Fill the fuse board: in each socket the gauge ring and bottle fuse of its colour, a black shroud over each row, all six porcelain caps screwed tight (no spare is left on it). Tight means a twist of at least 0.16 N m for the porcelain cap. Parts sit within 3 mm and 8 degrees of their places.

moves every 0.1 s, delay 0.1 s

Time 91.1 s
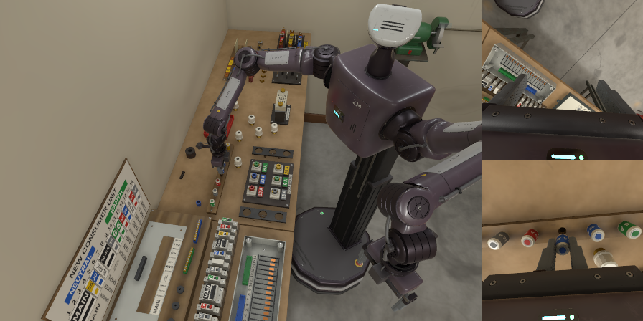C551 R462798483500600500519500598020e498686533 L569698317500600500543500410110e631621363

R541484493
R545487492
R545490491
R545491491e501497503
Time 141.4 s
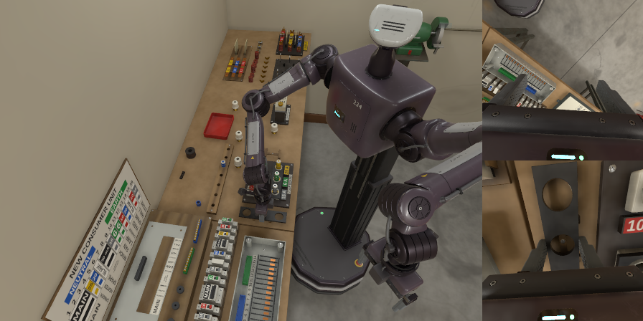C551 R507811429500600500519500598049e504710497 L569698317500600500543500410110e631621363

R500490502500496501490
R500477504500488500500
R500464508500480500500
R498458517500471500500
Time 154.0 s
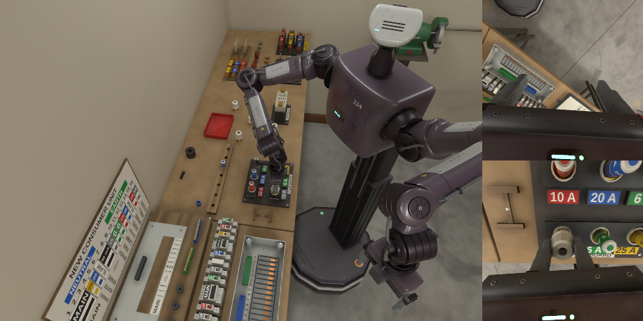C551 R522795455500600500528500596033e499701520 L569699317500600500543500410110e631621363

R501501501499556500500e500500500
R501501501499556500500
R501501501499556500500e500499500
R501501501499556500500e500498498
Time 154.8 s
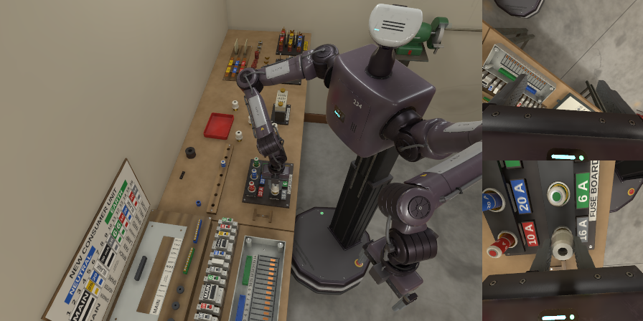C551 R522795455500600500592500462033e499702521 L569698317500600500543500410110e631621362

R501501501500548500500
R501501501500539500510
R501501501500523500508
hold
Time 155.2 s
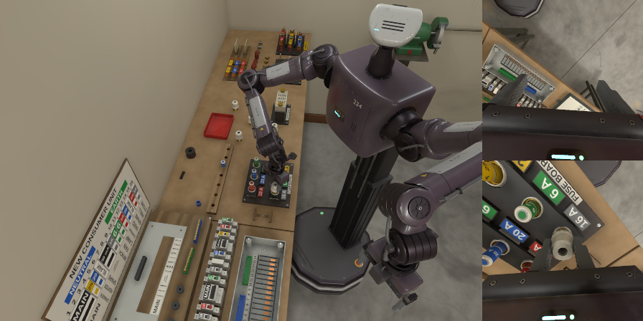C551 R522796455500600500560500420033e500705522 L569698317500600500543500410110e631621362

hold
hold
hold
R500499502500497500500
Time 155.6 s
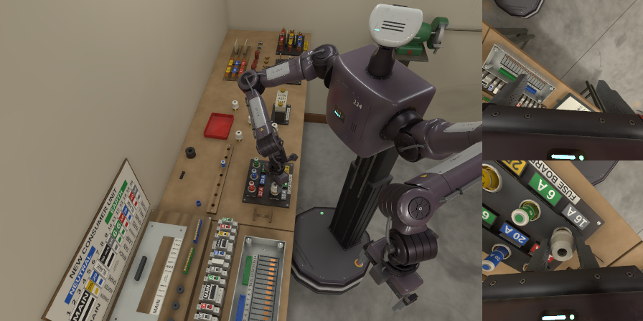C551 R522796455500600500557500418041e501705522 L569699317500600500543500410110e631621362

R500499502500479500500
R500499501500460501500e495490495
R500499501499450501500
R500499501500447500500
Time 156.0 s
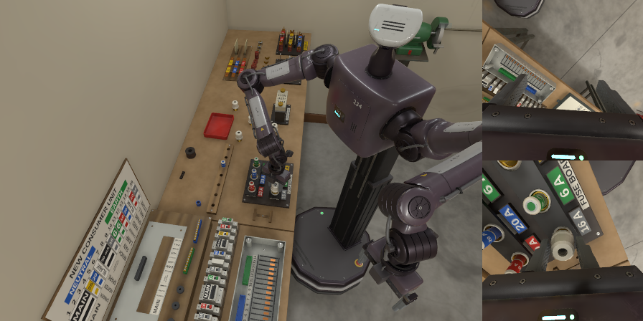C551 R522796455500600500585500448041e500703521 L569698317500600500543500410110e631621363

R501499501500446500500e496490494
R501500501500445500500
R500500502500445500500e495486493
R501499501500445500500
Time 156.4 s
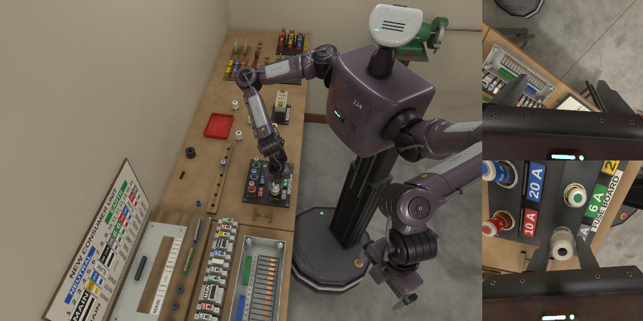C551 R522796455500600500596500527041e498699519 L569699317500600500543500410110e631621363

R501499501500445500500
R501499502500445500500
R500499501500445500500
R500499501500445500500e496485491
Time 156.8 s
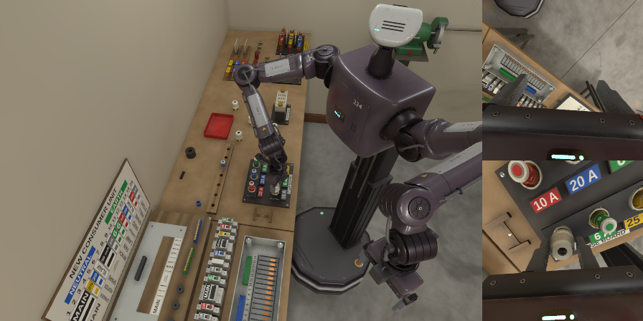C551 R522796455500600500544500590041e496694516 L569698317500600500543500410110e631621363

R501500501500445500500
R501500501499445500500
R501499502499445500500
R500499502500445501500e498484488
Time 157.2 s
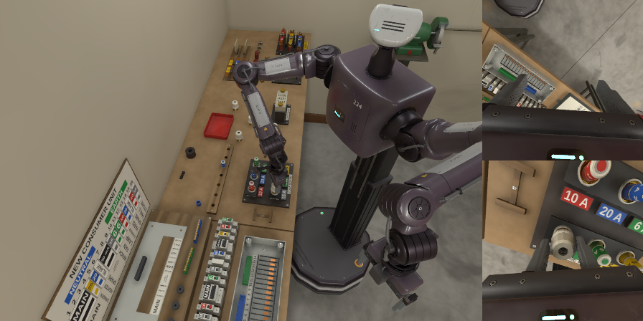C551 R522796455500600500453500588041e495687512 L569699317500600500543500410110e631621363

R500499501500445500500
R501499501500445500500
R501500502500446500500e500493493
R501500501500446500500e499496497
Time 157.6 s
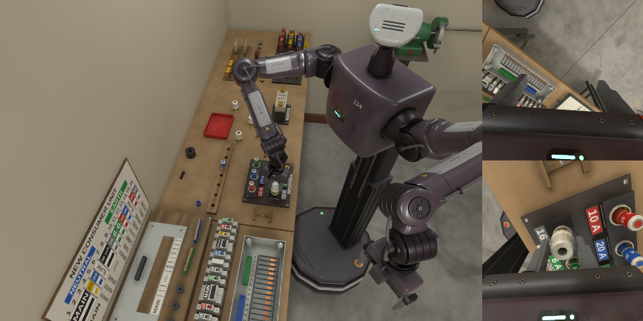C551 R522796455500600500406500534041e495682508 L569699317500600500543500410110e631621362

R500499501500448500500e500501500
R500499502500453500500
R500500502500471500500
hold
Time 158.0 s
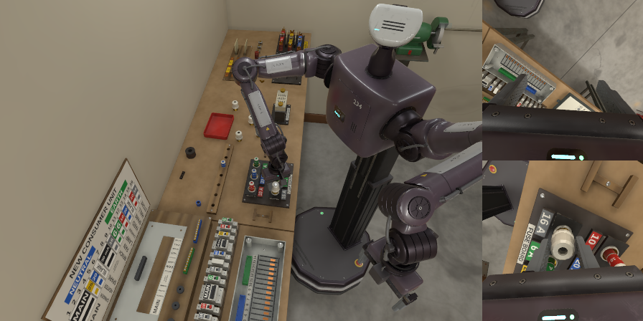C551 R522796455500600500407500463041e495680507 L569698317500600500543500409110e631621362

hold
R501499501499500500460
hold
hold
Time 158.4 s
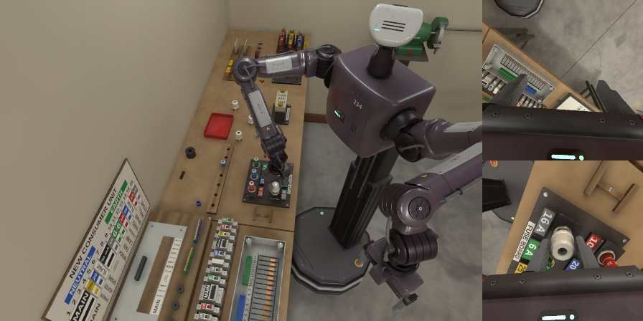C551 R522795455500600500408500460038e495680507 L569699317500600500543500410110e631621362

hold
hold
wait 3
R500500502500521500500
R500500502500542500500
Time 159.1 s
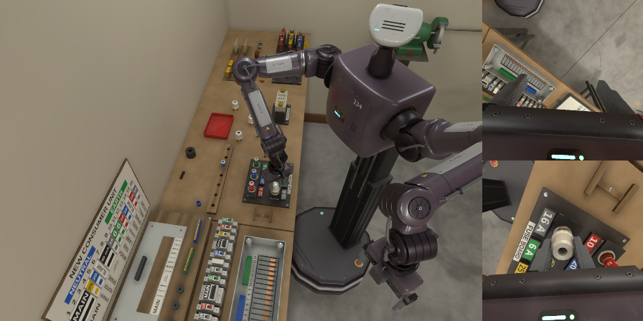C551 R522795455500600500407500464033e495680507 L569698317500600500543500410110e631621362

R501500502500551500500
R501500502500554500500
R501500502500555500500
R501500502500555500500
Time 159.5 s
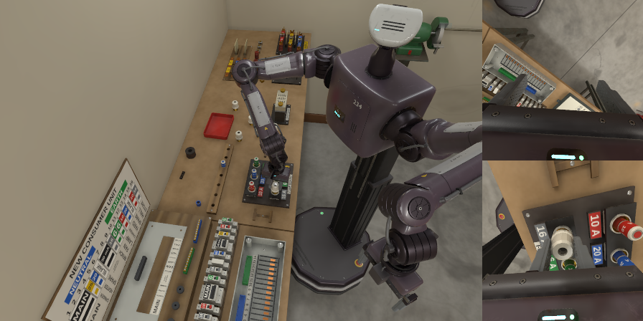C551 R522795455500600500413500549033e495688513 L569698317500600500543500410110e631621362

R501500502500555499500
R501500502500555499500e503513506
R501500501500555500500
R501500501500555500500
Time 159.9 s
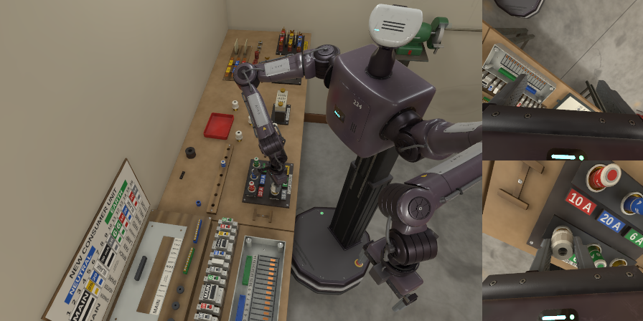C551 R522796455500600500468500595033e496692515 L569699317500600500543500410110e631621363

R501500501499555500500e503511506
R501500501499555500500
R501500501499555500500
R501500501499555500500
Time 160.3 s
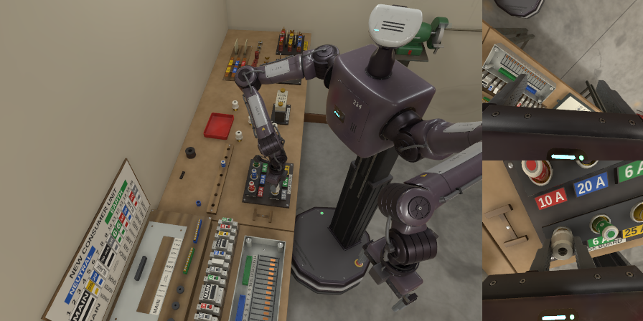C551 R522796455500600500549500587033e498697518 L569698317500600500543500409110e631621363

R501500501499555500500e504509504
R501500501499555500500
R501500501499555500500e501502501
R501500501499555500500e499498500
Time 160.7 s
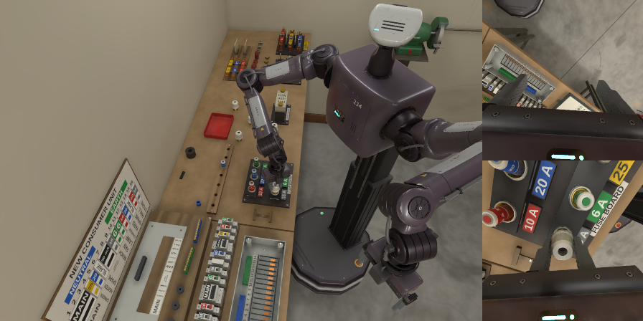C551 R522796455500600500599500511033e499702520 L569698317500600500543500409110e631621362

R501500501499555500500
R500500501499555500500e500499500
R500500501499553500500
R500500501500547501510
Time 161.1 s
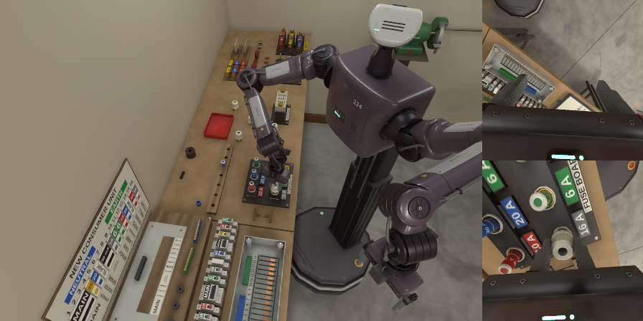C551 R522796455500600500576500435033e499702521 L569698317500600500543500410110e631621363

R500500501500528501508
R500500501499509500500
hold
R501499501500497501500
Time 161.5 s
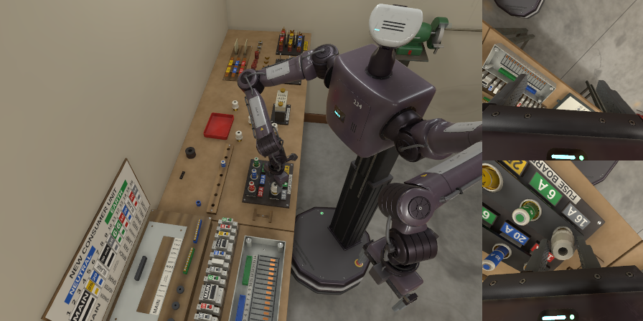C551 R522796455500600500557500418043e500704522 L569698317500600500543500410110e631621362

R501499501500479501500e497494495
R501499501500460500500
R500500501500450500500
R500500501500447500500e496490494
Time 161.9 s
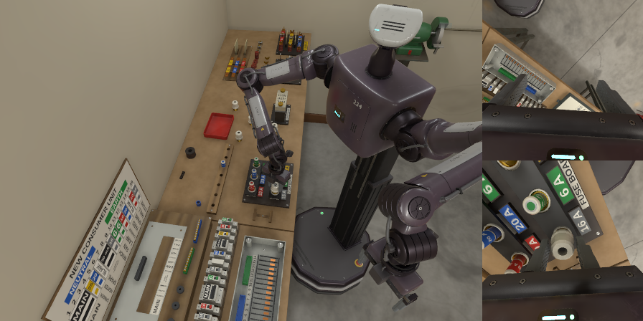C551 R522796455500600500585500448041e499702520 L569699317500600500543500410110e631621362

R501499502500446500500
R501499502500445500500e495486493
R501500501500444500500
R501499501500445500500
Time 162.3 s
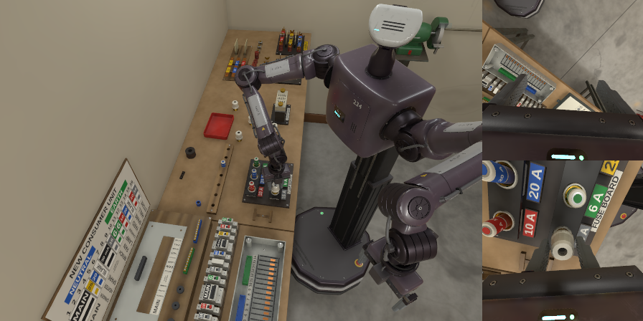C551 R522796455500600500596500527041e497697518 L569698317500600500543500410110e631621363

R501499501500445500500
R500499501500445500500e497488491
R500500502500445500500
R500500501499445500500e497485491
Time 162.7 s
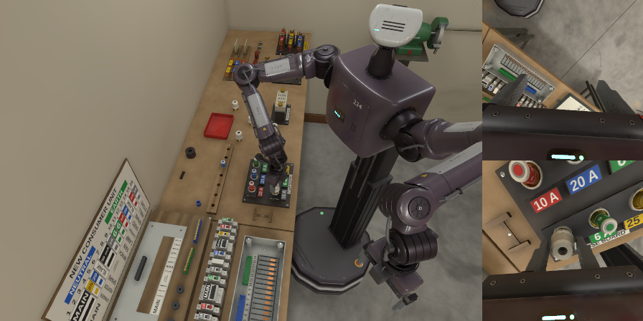C551 R522796455500600500544500590041e496692515 L569698317500600500543500410110e631621363

R501499501499445500500
R501499501500445500500
R501500502500445500500
R500500502500446500500e499485488
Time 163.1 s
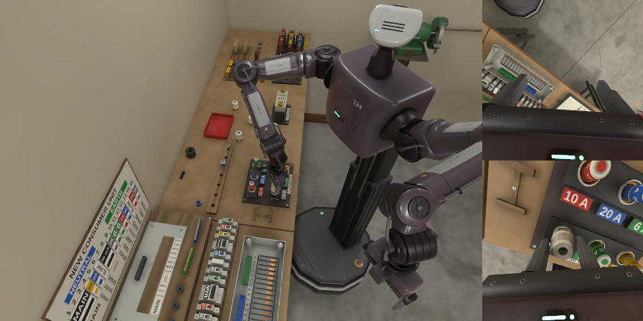C551 R522796455500600500462500593041e495686511 L569698317500600500543500410110e631621363

R500499501500446501500
R501499501500445500500e499492494
R501499502500445500500e500498499
R500499502499446500500e500501503
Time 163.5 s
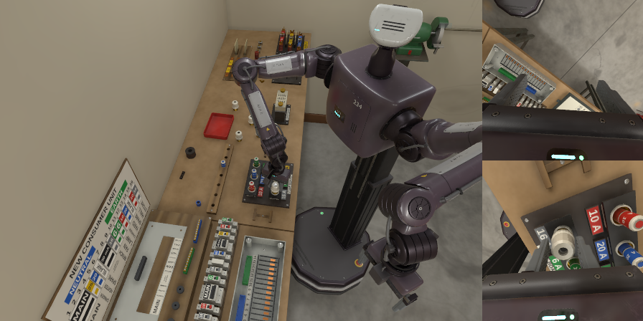C551 R522796455500600500403500525041e495681507 L569699317500600500543500410110e631621363

R500500501500447500500e500501499
R501500501500453500500e500502500
R501499501500472500500
R500500502500490500500
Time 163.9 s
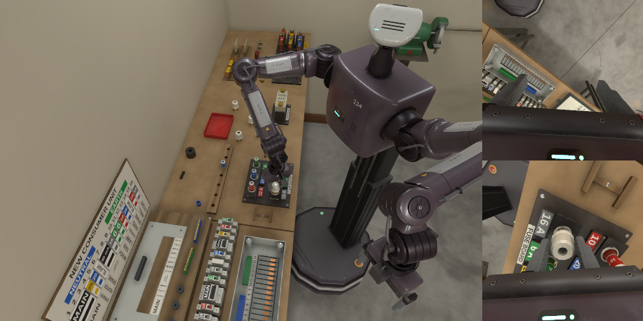C551 R522796455500600500407500463041e495681507 L569698317500600500543500409110e631621363

hold
R501499501500500500460
R501499501
hold
hold
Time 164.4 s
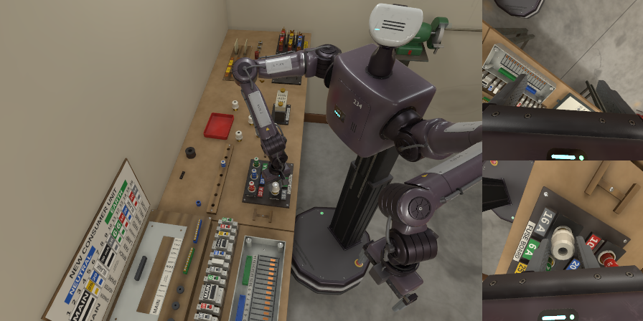C551 R522796455500600500409500460040e495681507 L569699317500600500543500410110e631621362

hold
hold
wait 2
R501500501499521500500
R501500501499542500500
